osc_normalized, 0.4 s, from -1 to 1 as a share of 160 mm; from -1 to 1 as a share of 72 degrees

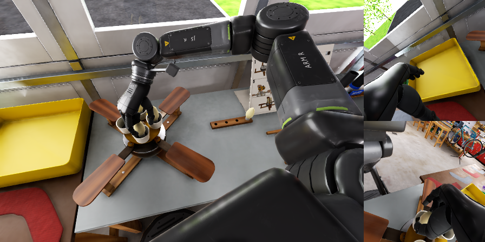R 370 -64 238, -21 -4 -98, -34 94 4, 27, tips 15 18 124, 15 75 125, 6 45 75, -10 41 66, -21 39 59. L 447 352 325, 0 0 -100, -100 0 0, 96, tips 15 12 123, 21 -106 124, 4 -106 125, -13 -107 122, -28 -104 102. Base. Head -28 52. Camera 61 -33 642, 54 -29 -79, -47 -88 0

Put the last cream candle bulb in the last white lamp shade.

[0.002, -0.023, 0.112, 0.000, 0.000, 0.000, 0.39, 0.001, -0.012, 0.000, 0.001, 0.014, 0.000, 0.000, 0.000, 0.000, 0.000, 0.000, 0.000, 0.000, 0.000, 0.000, 0.000, -0.001, 0.000, 0.000, 0.000, 0.000, -1.00, 0.000, 0.000, 0.000, 0.000, 0.000, 0.000, 0.000, 0.000, 0.000, 0.000, 0.000, 0.000, 0.000, 0.000, 0.000, 0.000, 0.000, 0.000, 0.000, 0.000]
